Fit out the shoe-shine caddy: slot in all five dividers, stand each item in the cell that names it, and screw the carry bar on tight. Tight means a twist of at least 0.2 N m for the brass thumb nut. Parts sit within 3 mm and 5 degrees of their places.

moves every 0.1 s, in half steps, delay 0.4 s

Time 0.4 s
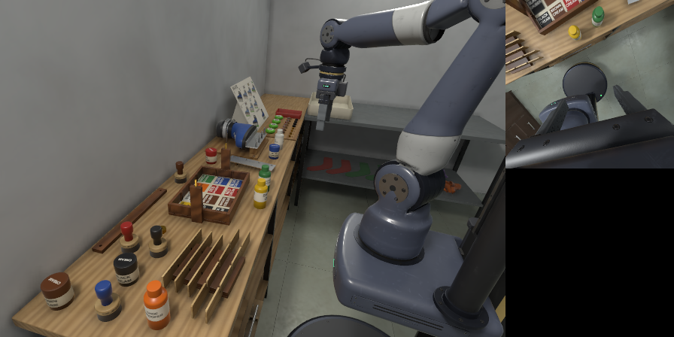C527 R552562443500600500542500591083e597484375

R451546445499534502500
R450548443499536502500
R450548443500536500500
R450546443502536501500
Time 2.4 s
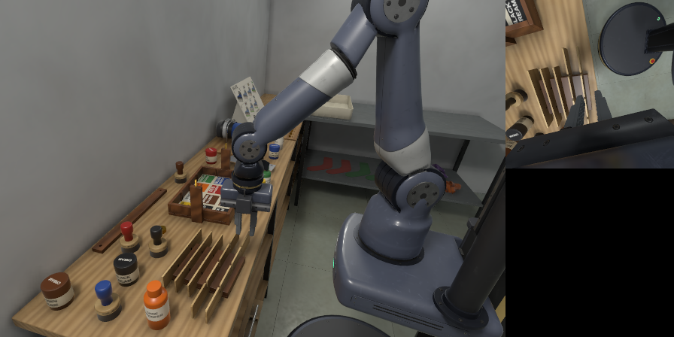C527 R498614383500600501598500481022e555490385

R498510499499502502500
R500504500
R502502501
hold
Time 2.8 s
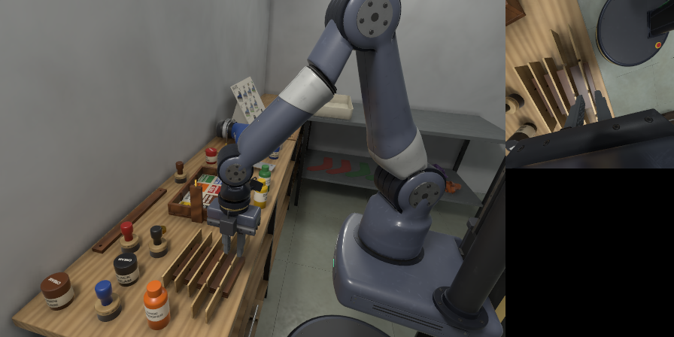C527 R492622376501600501595500468022e543496381

hold
hold
hold
R503498502
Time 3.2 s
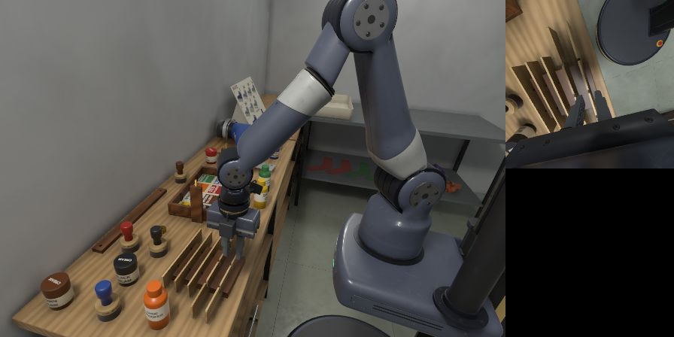C527 R492624376500600500595500468022e542497381

hold
R503498502
hold
R502498501
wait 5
R499516502
R497536500
R496548499
R497546500
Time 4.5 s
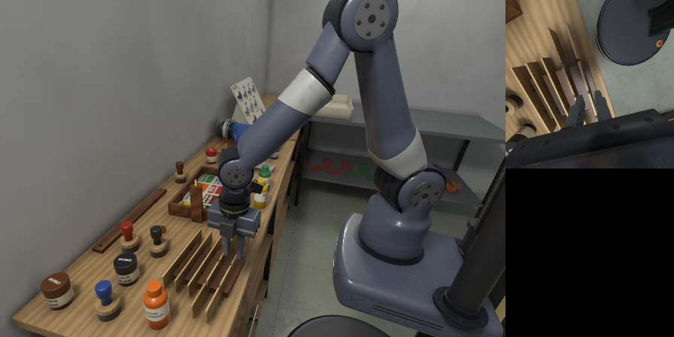C527 R492623376500600500595500468022e542496381

R500538500500500500500
R502524501
R502512501
R502506501
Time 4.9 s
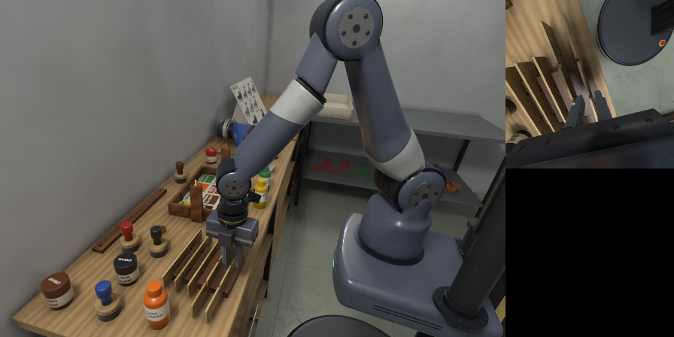C527 R491631376500600500595500468022e537500381

hold
hold
R502498501500500500478
hold
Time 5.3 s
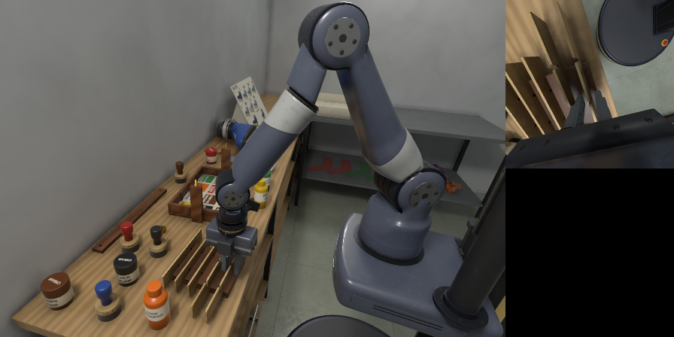C527 R491636376500600500595500468022e532503380

hold
hold
hold
hold
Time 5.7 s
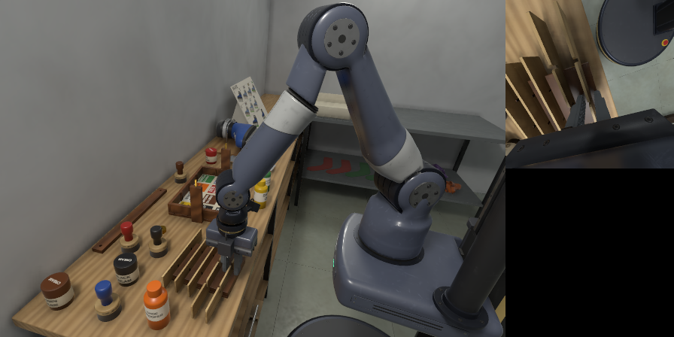C527 R491636376500600500595500468015e532504380

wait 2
R502494501
R502482501e500484500
R502470501e497470500
R502466501e496466499
R502476501e497476500
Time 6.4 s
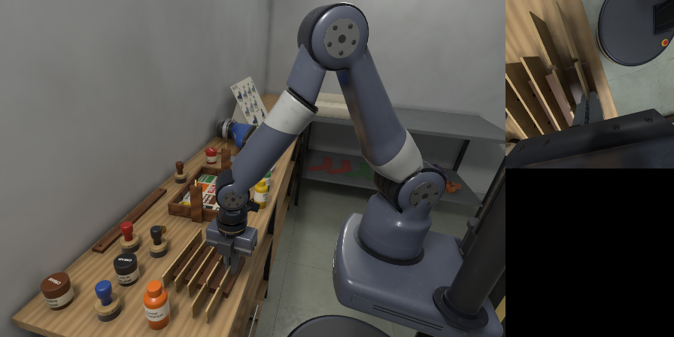C527 R491636376500600500595500468003e532504380

hold
hold
hold
hold
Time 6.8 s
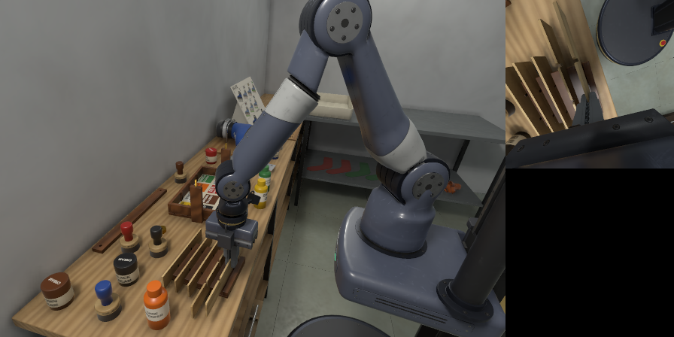C527 R491630376500600500595500468003e532498380

hold
R500476507
R496452519
R488436543500498500500
R480434567
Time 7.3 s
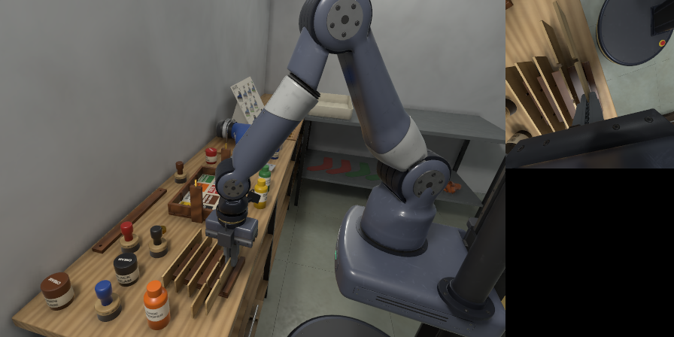C527 R491630376500600500595500468003e532497380

R475442586500498500500
R473452592503496500500
R471458598
R471462598503496500500
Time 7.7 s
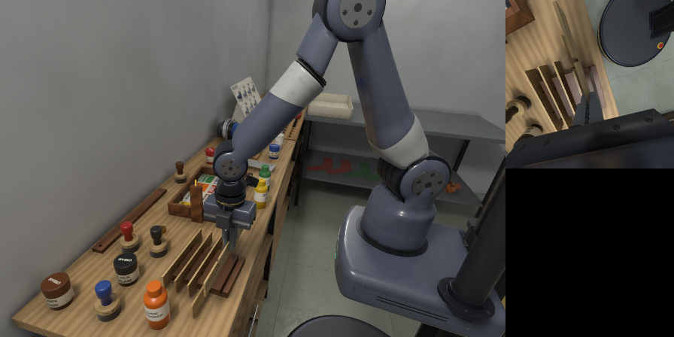C527 R489620383500600500595500469003e537493383

R471466600
R471466600503496500500
R470466599503496500500
R470464599503496500500
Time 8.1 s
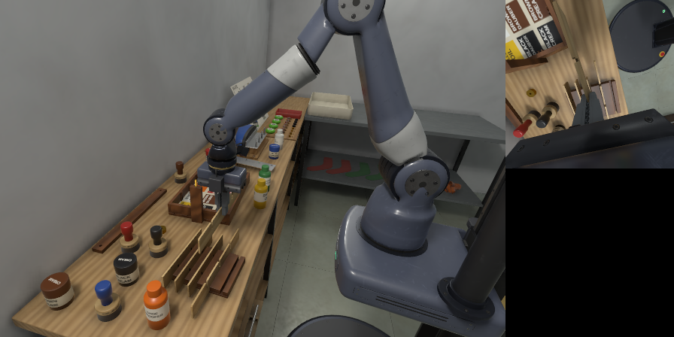C527 R483609403500600501596500471003e542490392

R470466599503498500500
R470464599503498500500
R471466600503496500500
R471468600503496500500
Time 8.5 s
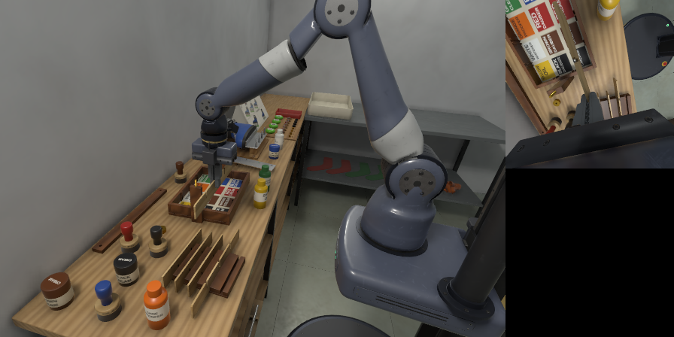C527 R476602425501600502596500474003e541492401

R470472599503496500500
R470480599
R473506594502498501500
R477536579502498501500
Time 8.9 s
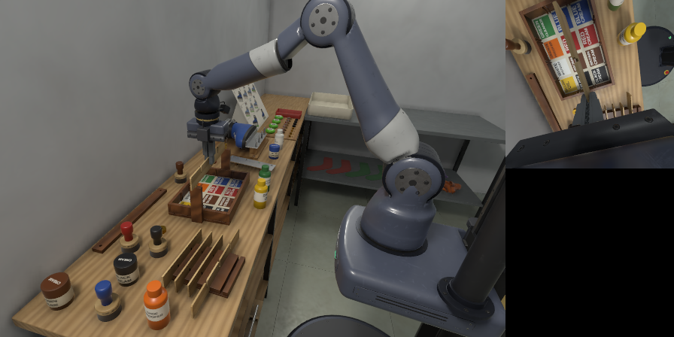C527 R469594447501600504597499476003e537497410

R486572547503498500500
R498594513
R502598497
R502586497
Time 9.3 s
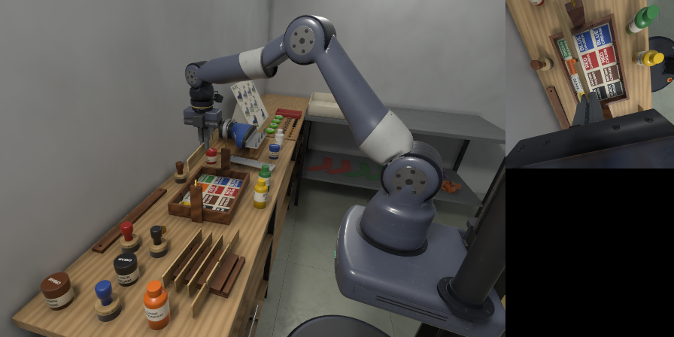C527 R463594467502600504598499478003e532506421

R502562497
R501536498
R501518498
R503510500
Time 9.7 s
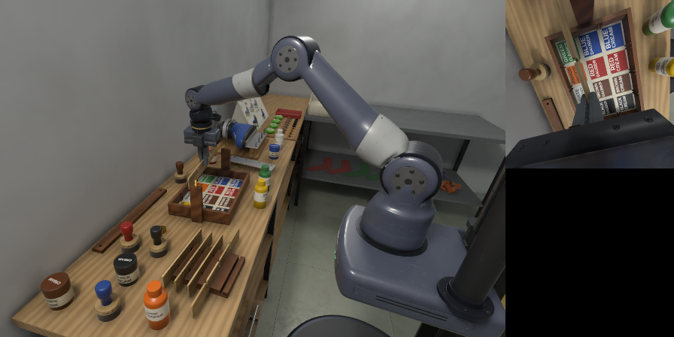C527 R462613471502600505598499479003e526516427

hold
hold
hold
hold
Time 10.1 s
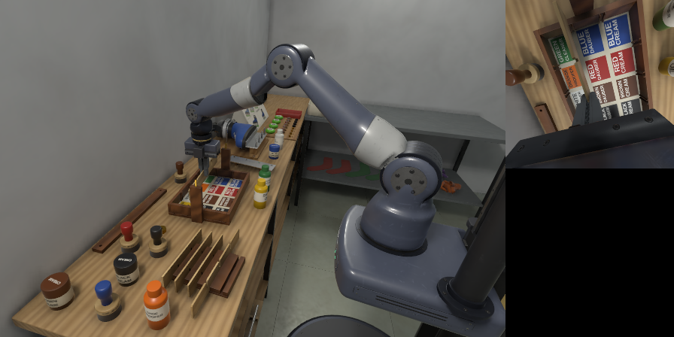C527 R462621471502600506598499479003e523521428

R501498498
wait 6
R503496500504500501500
R502494501507500500500
R502494501507498500500
R502496501506498499500
R502496501503500500500
hold
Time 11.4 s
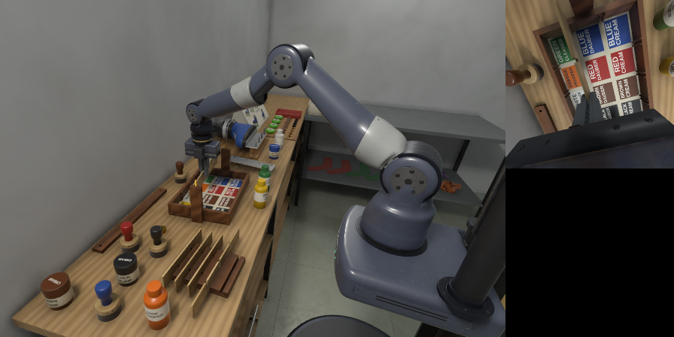C527 R462621471502600507598500478003e523520428

hold
hold
hold
hold
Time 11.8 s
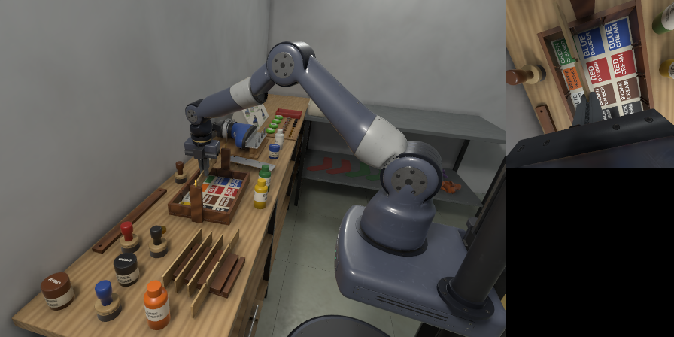C527 R462620471502599511598500479003e523520427

hold
R503500500
R503506500
R502510501503500500500
R502510501
R501510498
R503510500
R503510500
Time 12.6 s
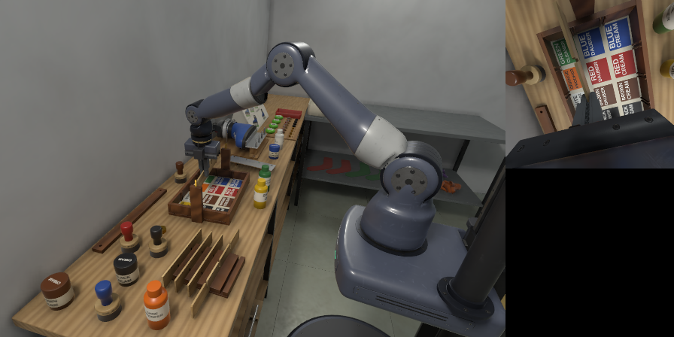C527 R462621472502599511598500479003e523520427

R501510498
R501508496
R501506496
R502506497497502500500
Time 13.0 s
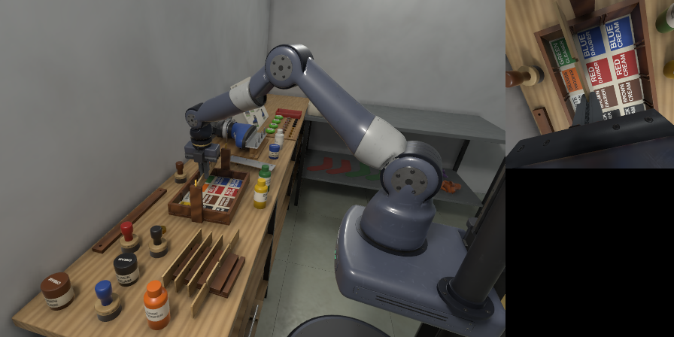C527 R462624472502599512598500479003e522521427

R502508497494500501500
R501510498494500501500
R501510498494500501500
R501512498493500502500
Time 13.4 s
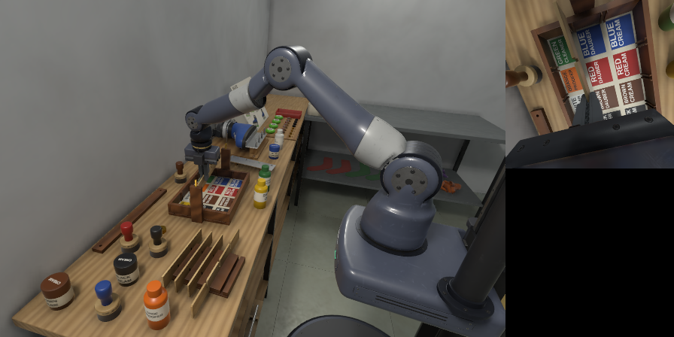C527 R462626471502599512598500479003e522522427

R501512498
R501512498
R501510498
R501512498
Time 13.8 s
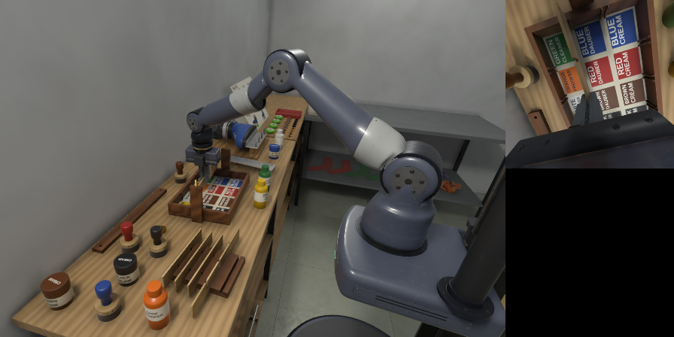C527 R462628472501600507598500479003e522524429

R501510498497500500500
R501512498
R503512500
R502498501500500500500
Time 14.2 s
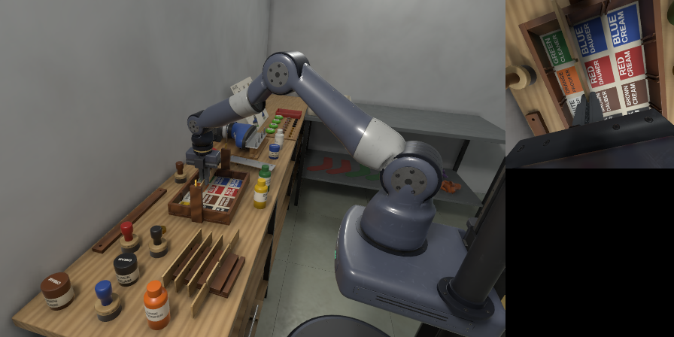C527 R462630472501600507598500478004e521525429

R503498500
hold
hold
hold
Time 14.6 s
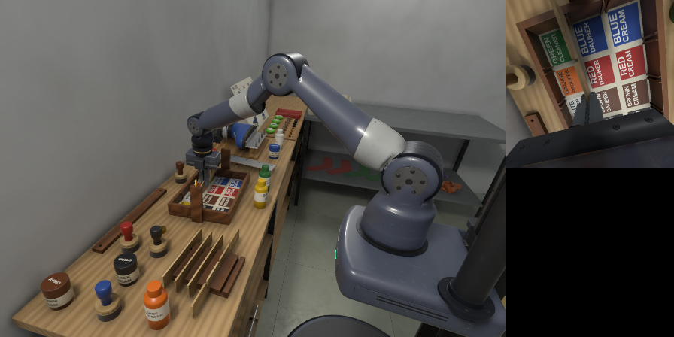C527 R462631472501600507598500478003e521526430

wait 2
R500502500497500500500
R501508498
R501512498497498500500
R501516498
R501522498
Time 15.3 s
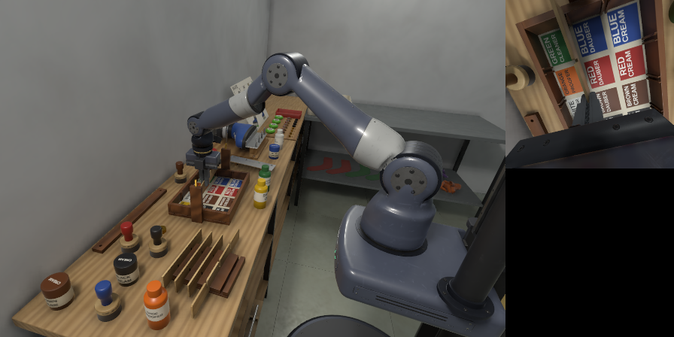C527 R462631472501600507598500478003e521526429

R501526498496500502500
R500500500500500500500
hold
hold
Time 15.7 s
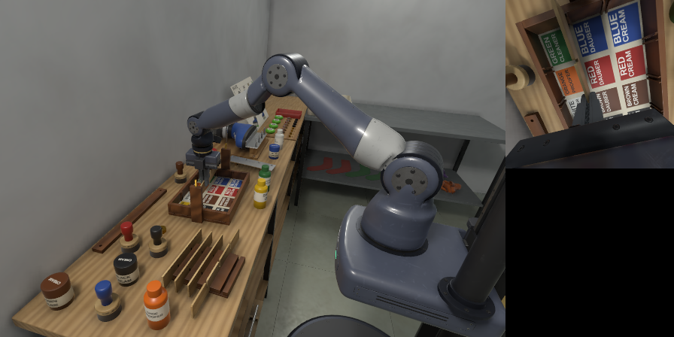C527 R462631472501600506598500479003e521526430

hold
R503500500
hold
R504494498500500500500
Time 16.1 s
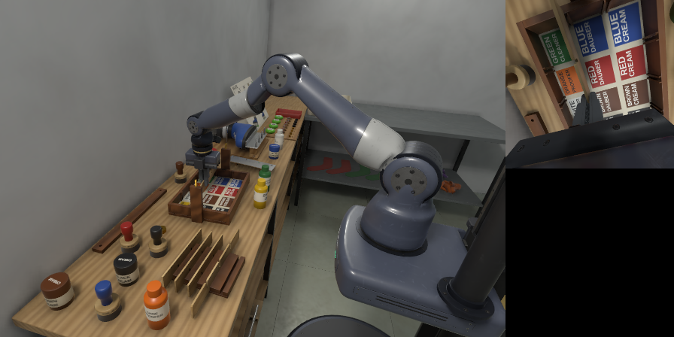C527 R462631472501600506598500479003e521526430

R504482498
R503468500497500500500
R503462500
R503462500500500500500
R503466500503500500500
R503472500506500499500
